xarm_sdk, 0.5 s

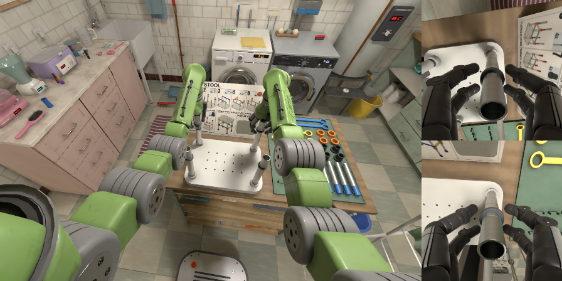R 676 -147 199, 0 0 -100, 8 -100 0, 39, tips 19 -28 147, 18 27 146, -18 24 146, -18 -26 146. L 676 153 199, 0 0 -100, 99 -14 0, 38, tips 18 27 146, 18 -27 146, -18 -27 146, -18 27 146. Base. Head 8 52. Camera 111 10 806, 61 8 -79, 14 -99 0
right.set_servo_cartesian([676.3, -147.2, 199.3, 179.8, 0.1, 4.6])
right.set_gripper_position(263)
right.move_thumb(18.8, -27.9, 146.6)
right.move_index(18.4, 27.1, 146.3)
right.move_middle(-18.4, 24.3, 145.7)
right.move_ring(-18.4, -26.3, 145.7)
left.set_servo_cartesian([675.9, 152.6, 198.7, 179.9, -0.1, 81.7])
left.set_gripper_position(253)
left.move_thumb(18.1, 26.9, 146.3)
left.move_index(18.4, -26.7, 146.4)
left.move_middle(-18.4, -26.8, 146.3)
left.move_ring(-18.4, 27.0, 146.4)
base.move(0.0, 0.0, 0.0)
head.move(7.8, 52.0)

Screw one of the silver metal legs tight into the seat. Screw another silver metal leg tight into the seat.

right.set_servo_cartesian([675.5, -147.2, 262.6, 179.9, 0.0, 5.3])
right.set_gripper_position(252)
right.move_thumb(18.8, -25.9, 146.5)
right.move_index(18.4, 26.5, 146.9)
right.move_middle(-18.4, 26.4, 146.7)
right.move_ring(-18.4, -26.4, 146.2)
left.set_servo_cartesian([676.2, 152.9, 263.3, 180.0, -0.1, 82.5])
left.set_gripper_position(250)
left.move_thumb(18.1, 25.9, 146.5)
left.move_index(18.4, -26.7, 146.3)
left.move_middle(-18.4, -26.9, 146.2)
left.move_ring(-18.4, 26.3, 146.3)
base.move(-0.1, 0.0, 0.0)
